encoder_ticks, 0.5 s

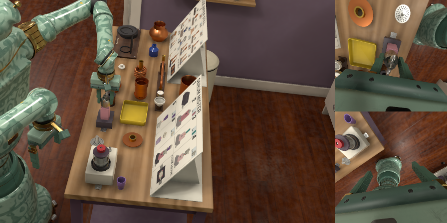R joints 127 38 -99 123 -102 103 -129, 402 -129 1000, 0 0 -100, 0 -100 0, 110. L joints -48 109 51 133 116 -89 -165, 383 303 882, 1 0 -100, -95 -32 0, 39. Torso joints 239. Base. Camera 1005 -925 2066, -21 72 -66, 92 37 11
3495,2481,923,3450,886,3218,577,110,1505,3293,2623,3564,3365,1030,166,39,239,0,0,2048

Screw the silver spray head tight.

3494,2481,923,3450,886,3218,577,110,1514,3295,2612,3561,3371,1037,233,86,239,0,0,2048
